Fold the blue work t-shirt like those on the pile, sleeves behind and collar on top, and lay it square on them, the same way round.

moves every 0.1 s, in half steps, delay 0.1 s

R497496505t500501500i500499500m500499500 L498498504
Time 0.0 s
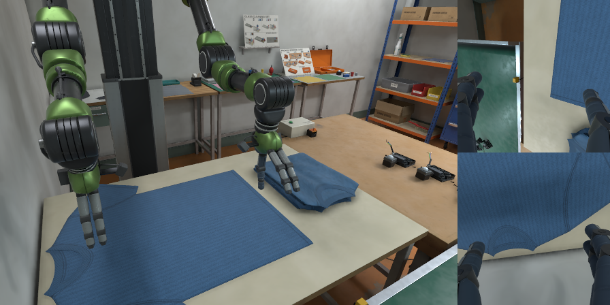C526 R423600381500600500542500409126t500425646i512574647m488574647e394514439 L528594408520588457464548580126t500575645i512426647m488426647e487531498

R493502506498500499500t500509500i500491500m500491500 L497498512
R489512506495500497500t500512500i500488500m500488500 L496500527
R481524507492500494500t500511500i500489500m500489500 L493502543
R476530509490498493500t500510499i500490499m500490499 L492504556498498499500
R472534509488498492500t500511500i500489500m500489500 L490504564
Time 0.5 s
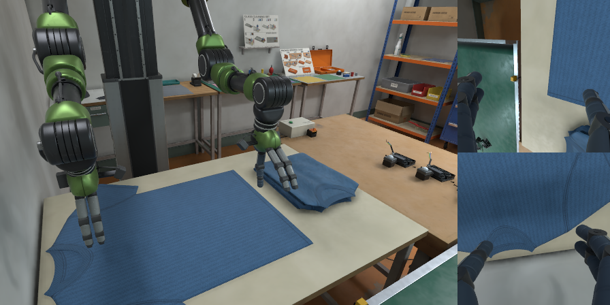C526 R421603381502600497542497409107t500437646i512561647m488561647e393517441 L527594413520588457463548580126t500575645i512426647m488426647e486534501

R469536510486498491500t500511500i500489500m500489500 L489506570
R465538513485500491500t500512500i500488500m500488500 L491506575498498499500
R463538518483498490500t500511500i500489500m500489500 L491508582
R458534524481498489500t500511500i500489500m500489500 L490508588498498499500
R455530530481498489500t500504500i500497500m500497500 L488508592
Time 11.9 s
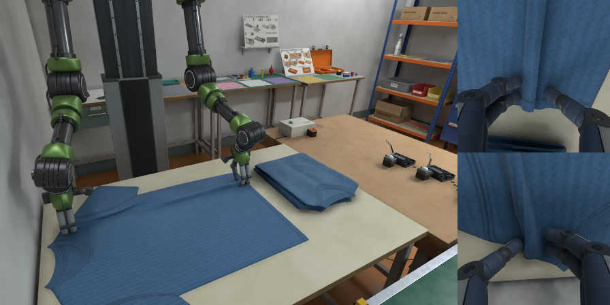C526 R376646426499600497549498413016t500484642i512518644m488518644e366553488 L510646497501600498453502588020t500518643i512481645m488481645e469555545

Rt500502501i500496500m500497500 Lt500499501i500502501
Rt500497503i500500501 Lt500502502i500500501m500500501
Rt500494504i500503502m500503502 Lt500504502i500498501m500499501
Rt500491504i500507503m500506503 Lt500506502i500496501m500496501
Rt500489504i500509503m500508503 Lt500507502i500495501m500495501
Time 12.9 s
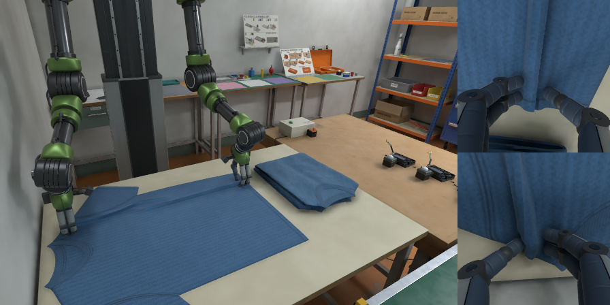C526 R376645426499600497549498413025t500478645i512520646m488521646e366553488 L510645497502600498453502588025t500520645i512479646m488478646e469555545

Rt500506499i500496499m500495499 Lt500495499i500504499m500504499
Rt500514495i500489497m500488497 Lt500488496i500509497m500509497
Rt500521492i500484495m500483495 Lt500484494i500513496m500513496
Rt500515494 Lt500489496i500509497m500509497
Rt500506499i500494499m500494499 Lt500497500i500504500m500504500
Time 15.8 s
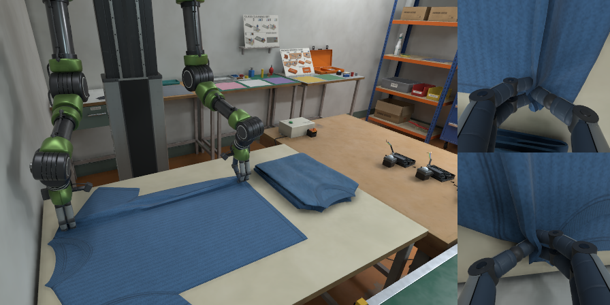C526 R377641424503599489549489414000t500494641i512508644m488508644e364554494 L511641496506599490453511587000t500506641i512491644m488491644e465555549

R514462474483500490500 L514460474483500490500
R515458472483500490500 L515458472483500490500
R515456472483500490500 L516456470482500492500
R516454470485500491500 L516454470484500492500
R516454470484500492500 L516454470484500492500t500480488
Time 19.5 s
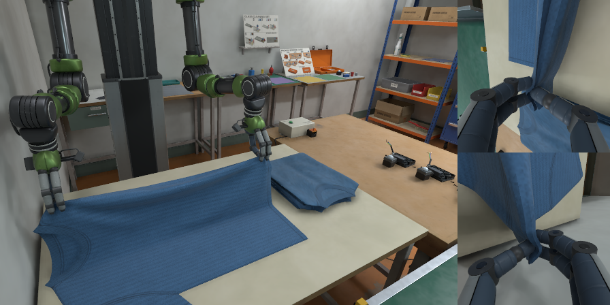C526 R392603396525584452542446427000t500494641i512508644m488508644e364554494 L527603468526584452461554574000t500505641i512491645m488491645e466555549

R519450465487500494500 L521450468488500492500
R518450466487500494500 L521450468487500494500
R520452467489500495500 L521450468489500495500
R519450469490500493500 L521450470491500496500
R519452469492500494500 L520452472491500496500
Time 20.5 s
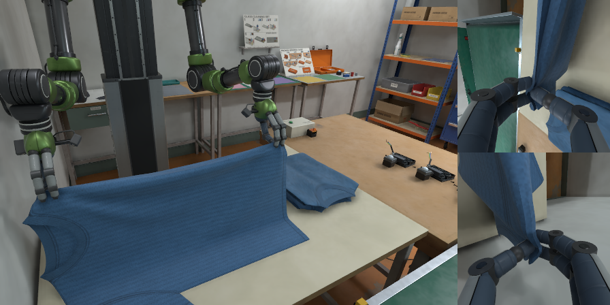C526 R401584382531574441537433436000t500494641i512508644m488508644e367552484 L536584454532574441466568565000t500504641i512491645m488491645e472554541

R509472485494500495500 L511472485495500497500
R505482489 L506480492496500498500
hold
L500496500
hold
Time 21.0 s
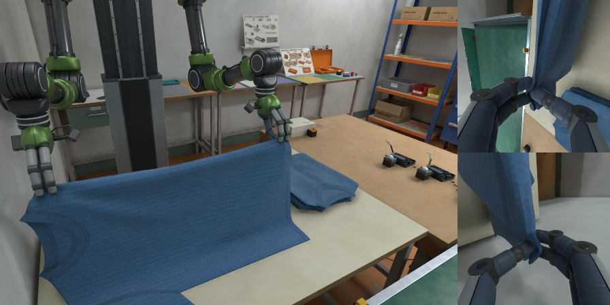C526 R402581379532572439536431437000t500494641i512508644m488508644e367551483 L537580451533572439466570563000t500504641i512491645m488491645e473553539

hold
hold
hold
hold
hold
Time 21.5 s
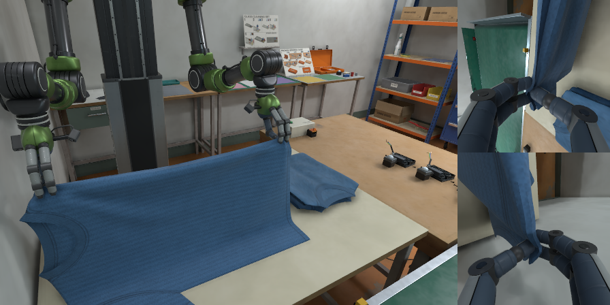C526 R402580379532572439536431437000t500494641i512508644m488508644e367551483 L537580451533572439466570563000t500504641i512491645m488491645e473553539

hold
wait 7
R498498504 L498500504
R495506511502500501500 L495506511502500501500
R492514518503500504500 L493514519504500502500
R487522527505500504500 L489522528505500503500
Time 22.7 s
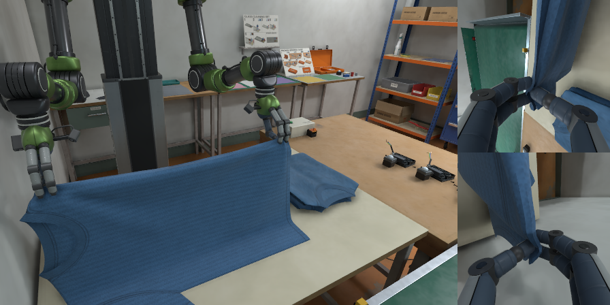C526 R402581380532572439536431437000t500494641i512508644m488508644e367552483 L537581452533572439466569564000t500504641i512491645m488491645e473553540

R485528533506500505500 L487528532507500503500
R482534538507500503500 L483534536507500503500
R481538540507500503500 L481538542506500505500
R480542544509500504500 L479542545506500505500
R480544548508500506500 L480544548508500506500
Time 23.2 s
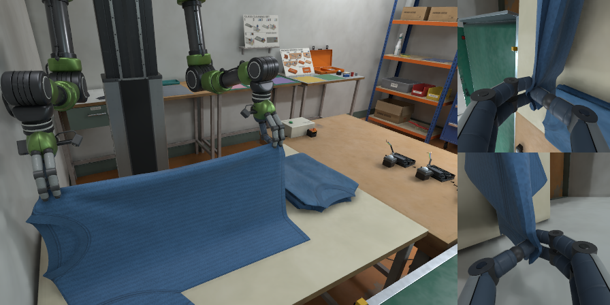C526 R398589387530577443538436434000t500494641i512508644m488508644e366553489 L534589460531576443464565567000t500504641i512491645m488491645e469555545

R479546550508500506500 L480546548509500504500
R478548552508500506500 L479548550511500505500
R479546550511500505500 L479546550511500505500
R479546550511500505500 L477546549513500506500
R478544547513500506500 L478544547511500505500
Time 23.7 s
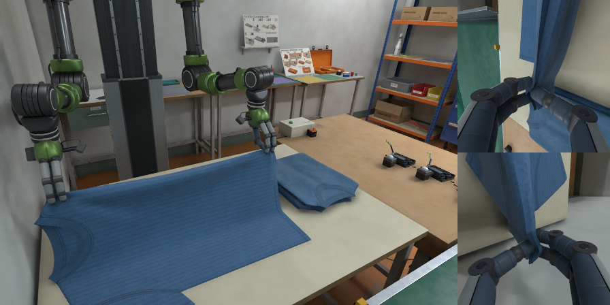C526 R394599398527581448540442429000t500494641i512508644m488508644e363555497 L529599470528581449462558572000t500504641i512491645m488491645e465555550

R479542545510500507500 L479544545511500505500
R481540542510500507500 L482540543510500507500
R484536539508500506500 L484536539510500507500
R487530533509500504500 L486530535509500504500
R489526528507500503500m500482491 L487524527507500503500
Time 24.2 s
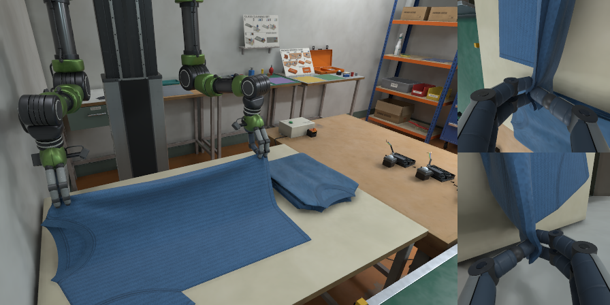C526 R391607406523586454543449425000t500494641i512508644m488508644e362555502 L526607478524586455460551576000t500504641i512491645m488491645e462556554

R492516518 L492516518
L495508511
hold
hold
hold
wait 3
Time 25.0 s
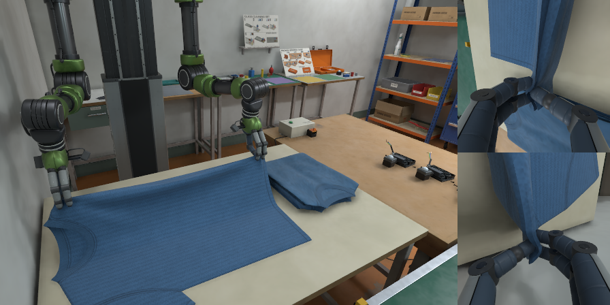C526 R390610408522587456543451424000t500494641i512508644m488507644e362555503 L525609481523587457459549577000t500504641i512491645m488491645e461556555

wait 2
R497504507502500501500 L497504505502500501500
R494510513504500502500 L495510511
R490516517505500503500 L492516516504500502500
R489518519505500503500 L490518522505500503500
R488520521505500504500 L487520523507500503500
R489522524505500504500 L487522523507500503500
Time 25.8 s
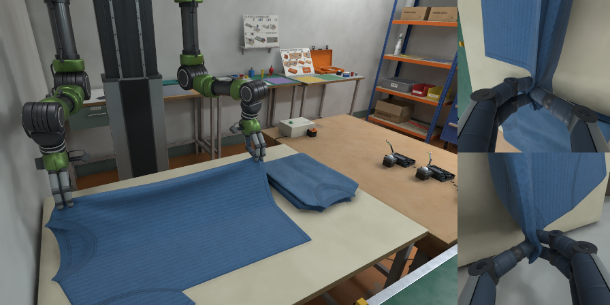C526 R388613411521589459544454423000t500494641i512508644m488507644e361556504 L523613484522589459458546578000t500504641i512491645m488491645e460556556

R488524525506500505500 L486524525507500503500
R486526526507500503500 L486526526507500503500
R485528528509500504500 L485528528508500506500
R484530530509500504500 L484530530508500506500
R483532532510500507500 L483532532509500504500
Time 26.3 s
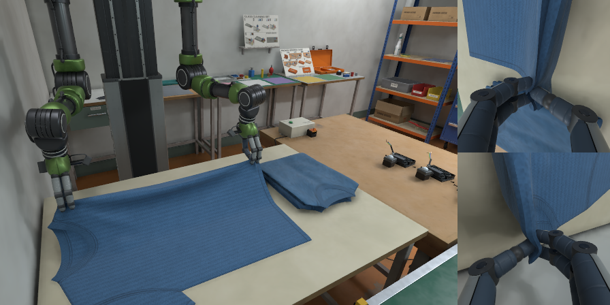C526 R385619417518591464545460421000t500494641i512508644m488507644e361556506 L520618489519591464457540581000t500504641i512491645m488491645e458556558

R482534534510500507500 L483534532511500505500
R484534534510500507500 L482534534511500505500
R484534534511500505500 L483534532510500507500
R482534534511500505500 L484534534510500507500
R482536534510500507500 L484536534511500505500
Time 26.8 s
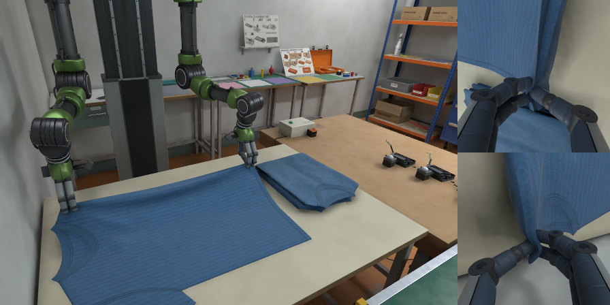C526 R383625423514594470547467418000t500494641i512508644m488507644e360556508 L517625495516594470456534583000t500504641i512491645m488491645e457556559

R482536534510500507500 L481536535511500505500
R483536536510500507500 L481536535511500505500
R482534534513500506500 L482536534513500506500
R482536534513500506500 L482536534513500506500
R483534532 L483534532
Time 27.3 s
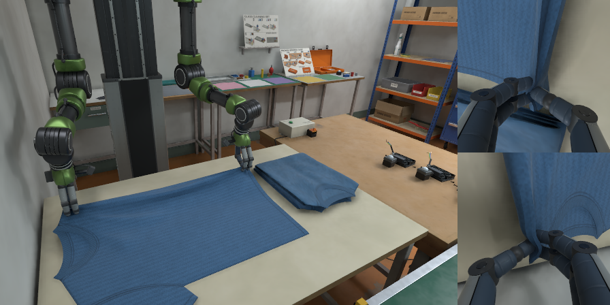C526 R379633430510597478548476416000t500494641i512508644m488507644e360556509 L514633502512597478455525586000t500504641i512491645m488491645e456556560

R483534532505500504500 L483534532505500503500
R483532532 L483532532
R483530532 L484530530
R487524529 L485524528
R487520527 L486520526
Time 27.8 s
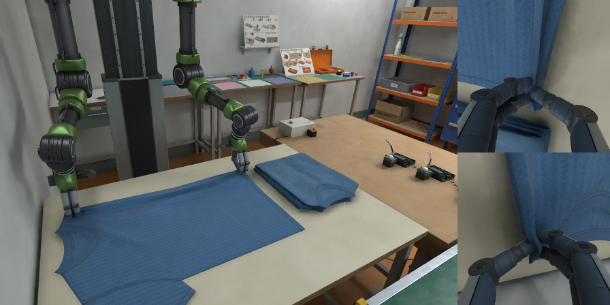C526 R376640436508598480549479415000t500494641i512508644m488507644e359556511 L511640508511598481454521586000t500504641i512491645m488491645e455555561

R488514525 L487514523
R488512521 L490512522
R489510519 L491510520
R492508518 L492508518
R493506515 L492506512
